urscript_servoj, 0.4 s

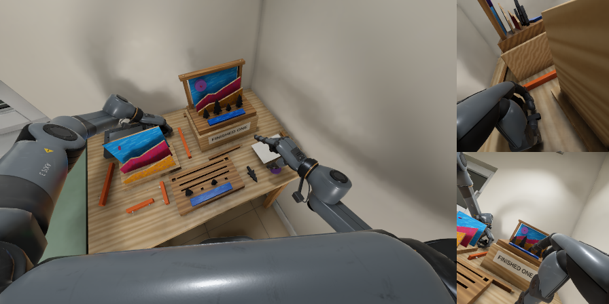R joints -33 45 -17 126 -44 8 81, 423 -155 151, 51 48 -72, 68 28 67, 70, tips 17 -13 122, 29 104 124, 6 43 75, -13 40 67. L joints 65 40 -121 28 0 62 84, 629 270 6, -21 -4 -98, -41 91 5, 7, tips 18 -30 108, 25 -63 109, 6 -44 75, -13 -40 67. Torso joints 638. Base. Head -4 57. Camera 119 -5 639, 54 -4 -84, -8 -100 0
servoj([-0.5695, 0.7855, -0.2893, 2.1970, -0.7660, 0.1380, 1.4197]) # right
rq_move(69) # right
set_thumb([0.017, -0.013, 0.122]) # right
set_index([0.029, 0.104, 0.124]) # right
set_middle([0.006, 0.043, 0.075]) # right
set_ring([-0.013, 0.040, 0.067]) # right
servoj([1.1366, 0.7011, -2.1118, 0.4885, 0.0059, 1.0897, 1.4667]) # left
rq_move(236) # left
set_thumb([0.018, -0.030, 0.108]) # left
set_index([0.025, -0.063, 0.109]) # left
set_middle([0.006, -0.044, 0.075]) # left
set_ring([-0.013, -0.040, 0.067]) # left
set_torso([0.638])
set_base([0.000, 0.000, 0.0000])
set_head([-0.0756, 1.0034])

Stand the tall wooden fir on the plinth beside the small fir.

rq_move(70) # right
set_thumb([0.017, -0.013, 0.121]) # right
set_index([0.029, 0.106, 0.124]) # right
set_middle([0.006, 0.044, 0.074]) # right
servoj([1.1074, 0.6594, -2.1197, 0.4146, 0.0267, 1.1132, 1.4569]) # left
set_thumb([0.017, -0.030, 0.108]) # left
set_base([0.000, 0.000, -0.0001])
